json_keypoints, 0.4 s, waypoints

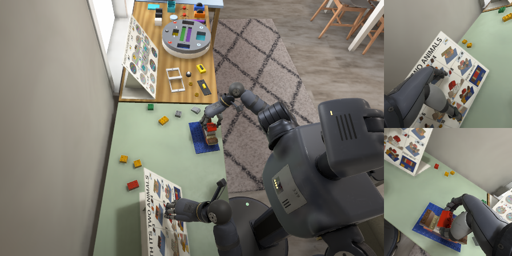R 184 -456 115, 2 23 -97, 100 -5 1, 42, tips 14 17 124, 23 74 126, 7 75 126, -10 43 56, -22 42 51. L 420 -60 202, 0 0 -100, -82 57 0, 96, tips 15 12 123, 21 -106 124, 4 -106 125, -13 -107 122, -28 -104 102. Base. Camera 533 179 1159, -20 -52 -83, -96 25 8
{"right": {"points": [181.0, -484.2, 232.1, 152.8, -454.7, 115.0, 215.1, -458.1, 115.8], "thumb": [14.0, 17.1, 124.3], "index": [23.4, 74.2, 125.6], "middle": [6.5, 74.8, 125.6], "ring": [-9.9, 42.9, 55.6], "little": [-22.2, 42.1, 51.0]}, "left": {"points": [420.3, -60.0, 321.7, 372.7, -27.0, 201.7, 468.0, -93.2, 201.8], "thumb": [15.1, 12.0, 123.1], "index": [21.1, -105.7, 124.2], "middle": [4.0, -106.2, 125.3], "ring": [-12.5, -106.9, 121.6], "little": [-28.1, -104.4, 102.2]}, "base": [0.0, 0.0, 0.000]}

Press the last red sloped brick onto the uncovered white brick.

{"right": {"points": [181.4, -484.9, 229.3, 160.8, -455.2, 112.4, 208.5, -458.7, 112.9], "thumb": [14.9, 35.9, 121.3], "index": [22.5, 64.8, 124.0], "middle": [5.8, 64.5, 122.7], "ring": [-10.1, 42.3, 56.1], "little": [-21.8, 42.2, 51.2]}, "left": {"points": [420.5, -60.4, 321.7, 372.9, -27.4, 201.7, 468.1, -93.6, 201.7]}}
